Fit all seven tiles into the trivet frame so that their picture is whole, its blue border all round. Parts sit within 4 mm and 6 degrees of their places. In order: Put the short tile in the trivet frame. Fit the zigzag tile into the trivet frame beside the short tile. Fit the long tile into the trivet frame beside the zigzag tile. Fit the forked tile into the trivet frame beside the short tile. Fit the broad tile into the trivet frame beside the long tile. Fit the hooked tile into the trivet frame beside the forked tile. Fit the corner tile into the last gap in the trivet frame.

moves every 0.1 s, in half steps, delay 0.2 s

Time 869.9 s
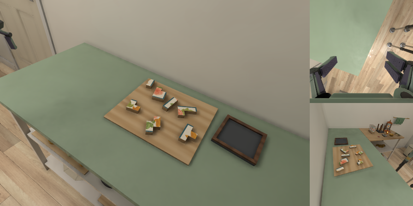C542 R372593396508600505480507402120e295560346

hold
B501498498
B505494492
B509487484
B514480475
B518474467
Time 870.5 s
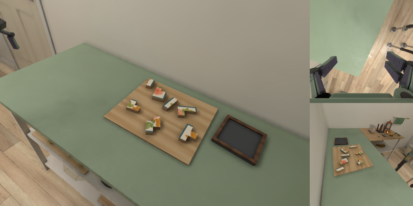C542 R378593397508600505478507403120e301560348

B522469460
B525464455
B528460450
B529458447
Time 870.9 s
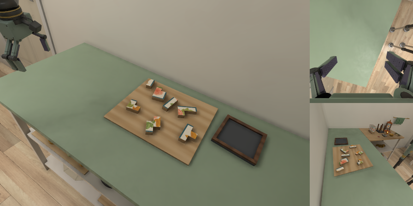C542 R410593398509600504467507406120e327560358

B530457445
B530456444
B530456445
B529458448
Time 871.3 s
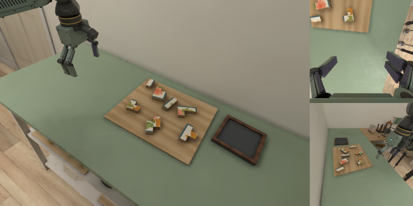C542 R455593394509600502453506412120e368560368

B527461451
B525464454
B521469460
B519473466
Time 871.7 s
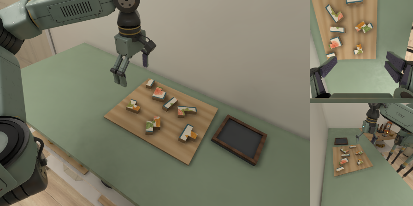C542 R496593384509600501440506420120e405560371

B515479474
B511485481
B505493490
hold
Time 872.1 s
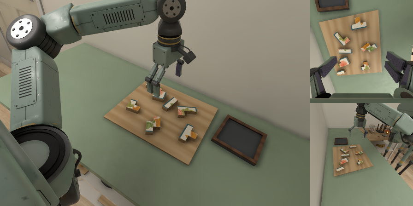C542 R519593375509600501434506425120e427560370

hold
hold
hold
hold
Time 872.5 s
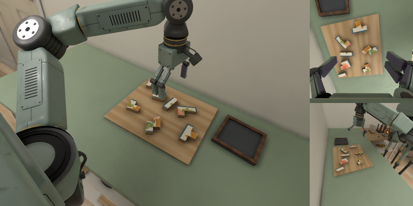C542 R519593375509600500434507425120e428560370

hold
R496506513500506500460
R493512528500516502460
R487522556500528502460
R483532577501540504460
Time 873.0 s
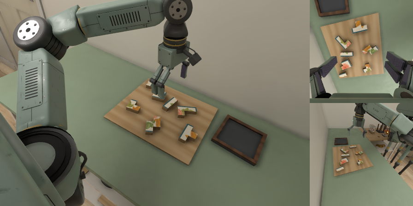C542 R519594377509600500430506429116e428562371

R480538592501548504460
R479540596501552504460e506524511
R479540598503552504460e505508505
R477538598505552503460e509510506
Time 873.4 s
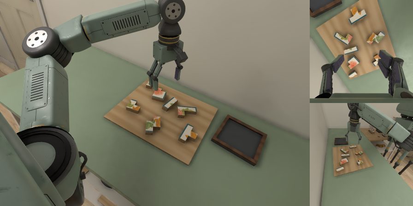C542 R515600393507600498413505451087e428569374

R479540596505550503466e514518509
R479544596505550503500e516510507
R477546598505552503500e520510508
R477550598505552503500e525520511
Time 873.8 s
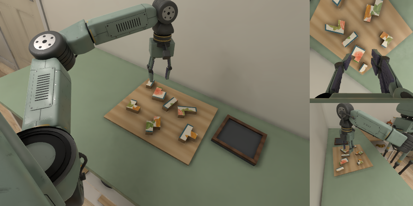C542 R511609413503600497401503486051e430572375

R479556590505546503500
R483562579505542503500
R487556558504530501500
R493546536504518499500
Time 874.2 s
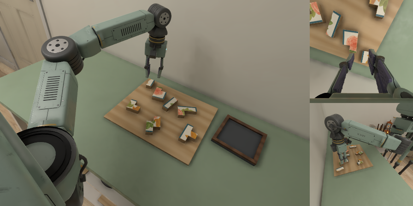C542 R506622434500600498403500525040e437578378

R497532517504508499500
R499522506
R500512500
hold
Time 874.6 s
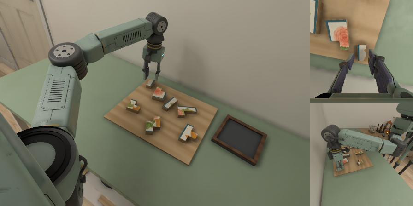C542 R505629438500600499405500533040e438581379

hold
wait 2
R500510502500502500500
R500520502
R500526500
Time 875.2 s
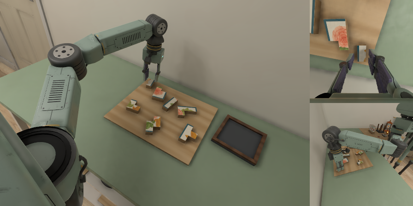C542 R505630439500600500406500533040e437582379

R500524500
R500516500
R500510500500500500482
R500506500
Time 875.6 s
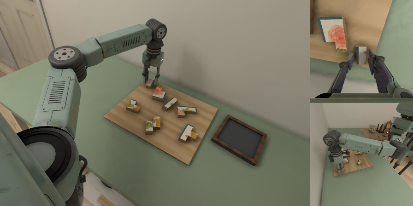C542 R505635439500600500406500533040e437585380

hold
hold
hold
hold
